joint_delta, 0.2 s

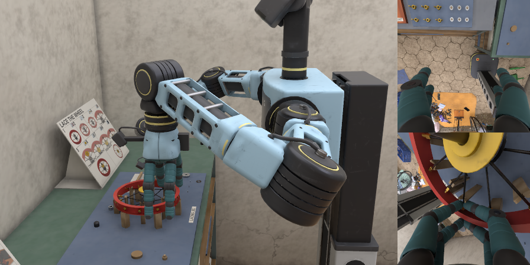R joints 87 51 -113 86 -60 81 -108, 403 -236 87, -47 28 -84, 56 -64 -52, 0, tips 19 -8 129, 19 7 129, -19 5 129, -19 -5 129. L joints 98 88 -71 127 -73 111 -48, 331 340 334, 0 0 -100, 0 -100 0, 112, tips 19 66 131, 19 -66 131, -19 -66 131, -19 66 131. Torso joints 756. Base. Camera 202 1058 683, 8 -95 -30, -100 -8 -2

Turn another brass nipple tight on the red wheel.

R429463538359600580325500t500512494i500480488m500480488r500520488 L500499500500500500501500 B500500500
